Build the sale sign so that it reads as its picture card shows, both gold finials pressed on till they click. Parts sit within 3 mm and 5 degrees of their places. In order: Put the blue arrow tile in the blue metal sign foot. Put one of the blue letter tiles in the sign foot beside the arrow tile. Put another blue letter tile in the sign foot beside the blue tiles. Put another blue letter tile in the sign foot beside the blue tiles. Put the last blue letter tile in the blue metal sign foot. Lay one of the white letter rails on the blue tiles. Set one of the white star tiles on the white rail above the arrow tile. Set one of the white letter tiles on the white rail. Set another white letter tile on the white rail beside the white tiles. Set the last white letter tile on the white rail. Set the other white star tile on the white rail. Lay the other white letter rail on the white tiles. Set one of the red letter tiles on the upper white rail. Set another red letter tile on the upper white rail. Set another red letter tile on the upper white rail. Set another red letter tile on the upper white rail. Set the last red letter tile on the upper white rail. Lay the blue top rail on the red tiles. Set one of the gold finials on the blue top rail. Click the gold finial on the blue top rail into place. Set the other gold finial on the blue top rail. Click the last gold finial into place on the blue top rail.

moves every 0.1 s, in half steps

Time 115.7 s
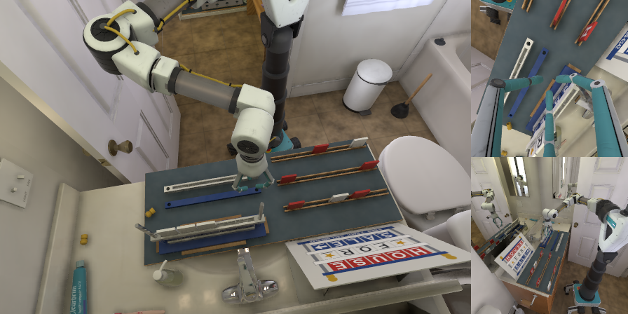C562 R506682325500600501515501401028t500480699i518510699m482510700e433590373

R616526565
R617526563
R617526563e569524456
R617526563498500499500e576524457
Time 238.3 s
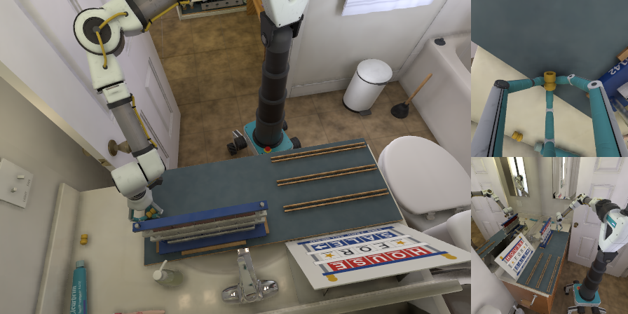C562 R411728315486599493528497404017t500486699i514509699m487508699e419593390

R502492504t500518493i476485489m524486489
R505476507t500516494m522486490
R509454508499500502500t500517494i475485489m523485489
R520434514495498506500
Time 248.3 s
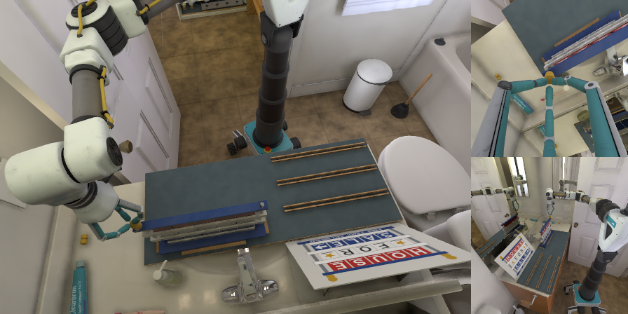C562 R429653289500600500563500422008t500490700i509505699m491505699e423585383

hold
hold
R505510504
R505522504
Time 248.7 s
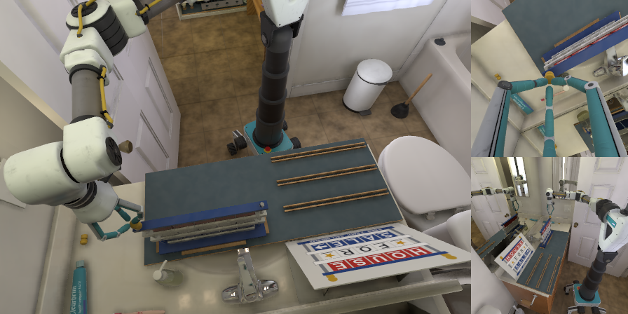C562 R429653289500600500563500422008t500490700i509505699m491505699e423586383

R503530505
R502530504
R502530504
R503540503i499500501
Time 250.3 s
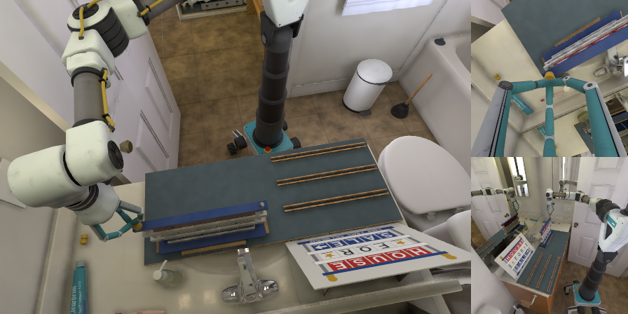C562 R429654289500600500563500422000t500494698i506503697m496503697e423586383

hold
hold
Rt500498500
hold
hold
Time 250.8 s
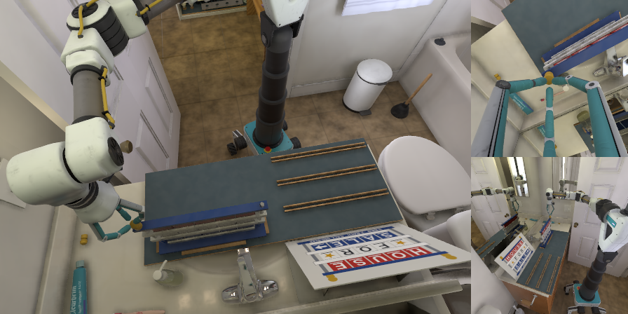C562 R429653289500600500563500422012t500487699i511506699m489507699e423586383

R500496506
hold
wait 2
R502498504 B500499501
B496494510
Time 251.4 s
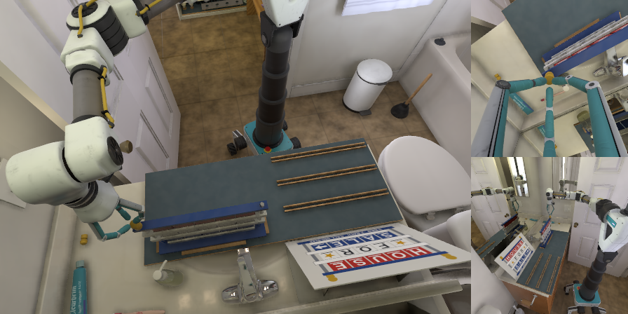C562 R429653290500600500563500422012t500487699i511506699m489507699e423586383

R502498504 B490484526
B484473544
B480465556
B478461561
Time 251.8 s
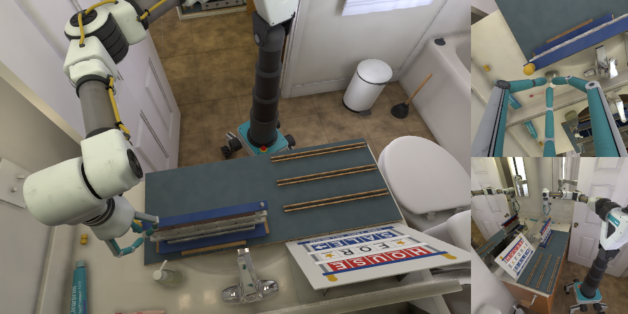C562 R439652282500600499570500429012t500487699i511506699m489507699e423586370

B479462560
B482468552
B487478538
B493489520
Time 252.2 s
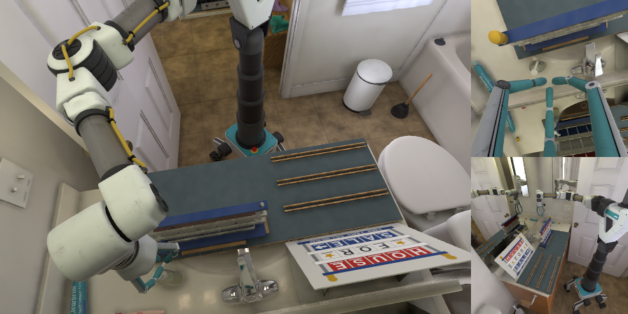C562 R453655265501600500582500442012t500487699i511506699m489507699e423586354

hold
hold
hold
hold
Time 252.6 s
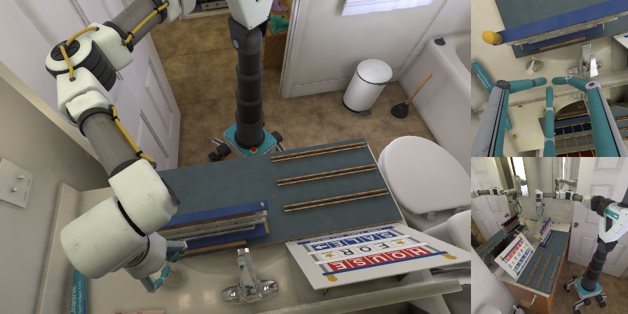C562 R456653266500600499582500443012t500487699i511506699m489507699e423586354

hold
hold
hold
hold
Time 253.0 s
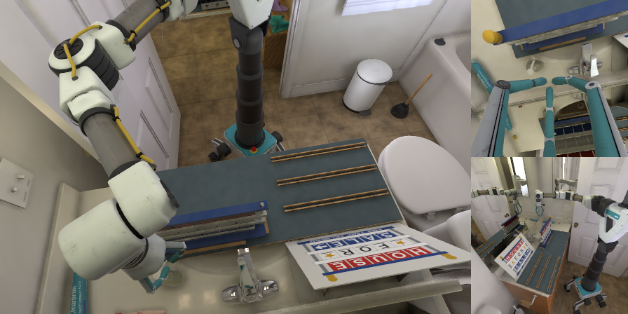C562 R455653265500600500582500443012t500487699i511506699m489507699e423586353

hold
hold
R480504513499498503500t500496500i504502500m497502500
R455514520501496504500t500491500i508505500m492505500
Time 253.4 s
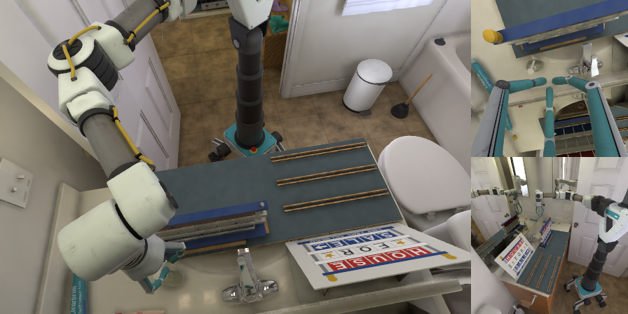C562 R455654266500600500583500444014t500486699i512506699m488507699e423586354

R424530526502492506500t500486500i512507500m488507500
R401542524500490507500t500490500
R388550516501488509500
R385556506499488510500
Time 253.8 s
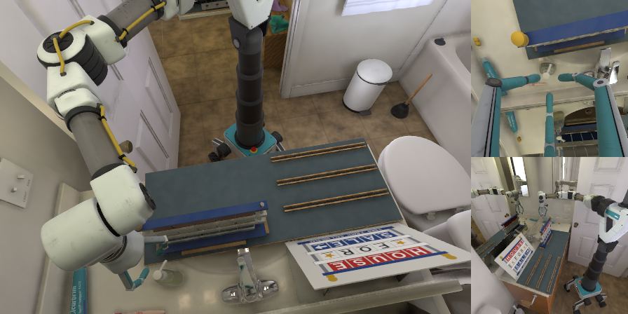C562 R439661269496600500585504448041t500473699i523513699m477514699e416585359

R385560496500488512500
R387562492500488512500
R389564491500488512500
R392566492499490513500
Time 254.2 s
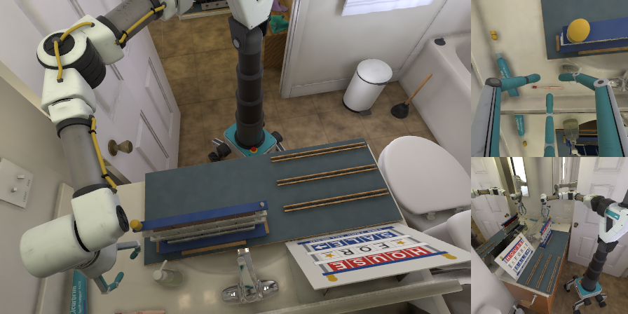C562 R418672267489599500589510455042t500473699i524513699m476514699e415587359

R391568494499490513500
R394570498499490513500
R393572505499488513500
R397574514499488513500
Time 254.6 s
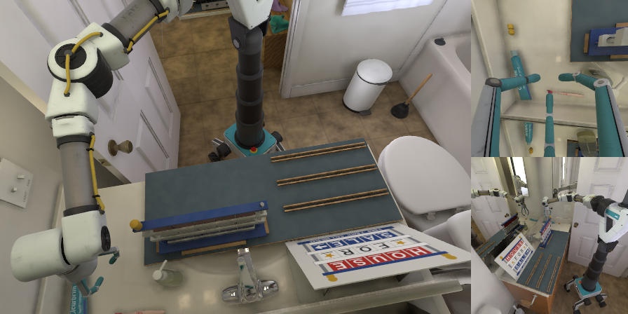C562 R398685266482598500590516461042t500473699i524513699m476514699e418591357

R399574525498488516500
R402574533497490514500
R407574544497490514500
R410574556497490514500
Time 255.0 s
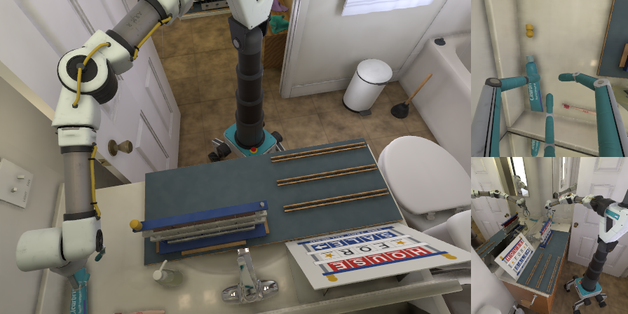C562 R380700270474597498591523467042t500473699i524513699m476514699e418596358

R416572569498488516500
R423570579500490514500
R428566587499490513500
R437562591498490511500
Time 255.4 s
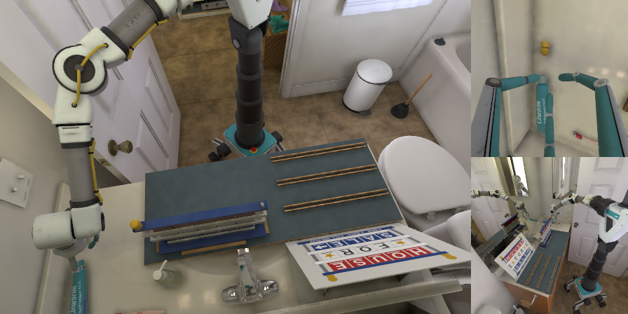C562 R366711280467594495591530472042t500473699i524513699m476514699e412596363

R451550582499492510500
R464536566500494507500
R481520541
hold
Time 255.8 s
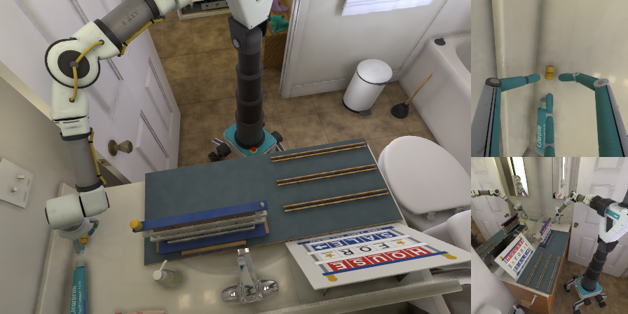C562 R357721293462592493590535476042t500473699i524513699m476514699e409593366

hold
R502496506
hold
hold
R498504501498506501500
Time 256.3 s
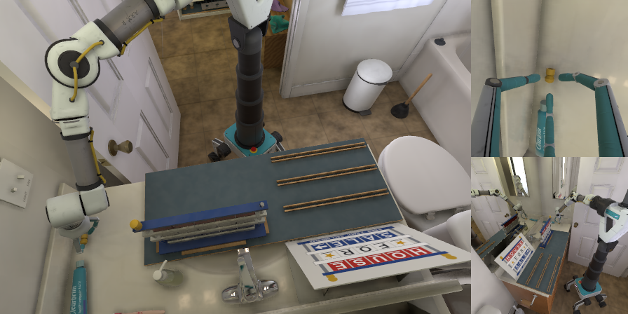C562 R356721293462592493590535476042t500473699i524513699m476514699e408593366

R494512499498512501500
R491524497498516501500e543572474
R489532498501514502500
R491534497500510500500
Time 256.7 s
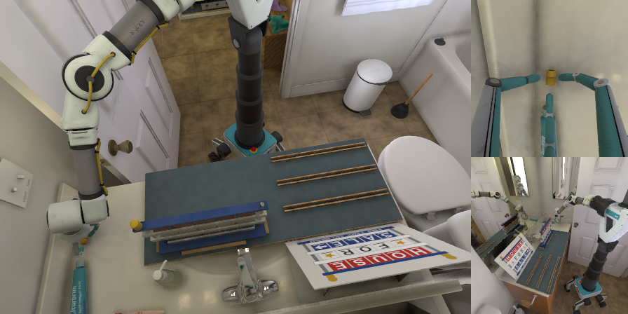C562 R354727292461592496588536468042t500473699i524513699m476514699e413601363

R492530503
R494518506
hold
hold
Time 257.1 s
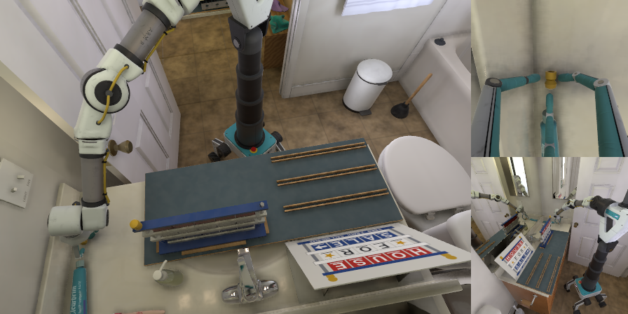C562 R352731292462592497588535467041t500473699i522512699m476514699e419610362

Rt500503500i499500501m502498500
Rt500508500i494497501m507496500
Rt500512500i491495501m510494500
Rt500504499i495498499m506497499
